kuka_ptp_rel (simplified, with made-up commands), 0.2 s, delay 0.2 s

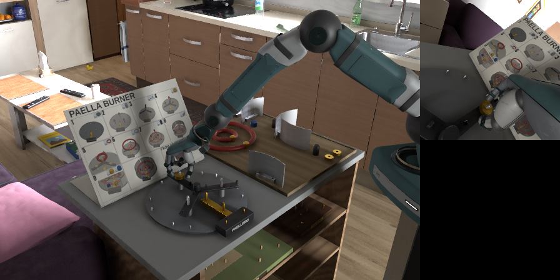R joints 33 50 92 1 0, 610 -337 63, 0 0 -100, 84 -54 0, 19, tips 12 23 124, 18 71 125, 7 44 70. Torso joints 653. Base. Camera 778 742 751, -21 -86 -46, -97 23 1

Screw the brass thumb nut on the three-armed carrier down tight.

GRIP(1.8)
SET_thumb({thumb_x 4.1, thumb_y 6.5, thumb_z -0.4})
SET_index({index_x -2.6, index_y -6.2, index_z -0.9})
